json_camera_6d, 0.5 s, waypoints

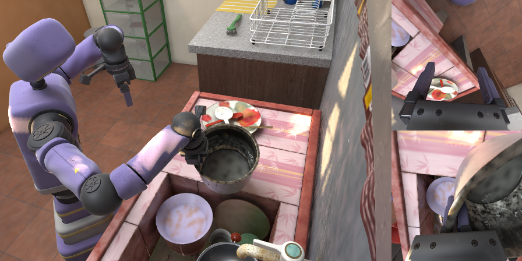R 6 76 797, 15 48 86, 98 1 -18, 3. L -213 -107 893, 7 74 67, -41 -59 70, 68. Camera 721, -8 -74 -67
{"right": {"position": [0.006, 0.076, 0.797], "rotation": [0.094, -0.876, 0.473, 0.984, 0.011, -0.176], "gripper": 0.003}, "left": {"position": [-0.213, -0.107, 0.893], "rotation": [-0.910, 0.326, -0.257, -0.409, -0.591, 0.695], "gripper": 0.068}}

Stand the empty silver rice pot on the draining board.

{"right": {"position": [0.089, 0.040, 0.849], "rotation": [-0.014, -0.692, 0.722, 0.991, -0.104, -0.080], "gripper": 0.000}, "left": {"position": [-0.213, -0.107, 0.894], "rotation": [-0.910, 0.326, -0.257, -0.408, -0.590, 0.696], "gripper": 0.068}}
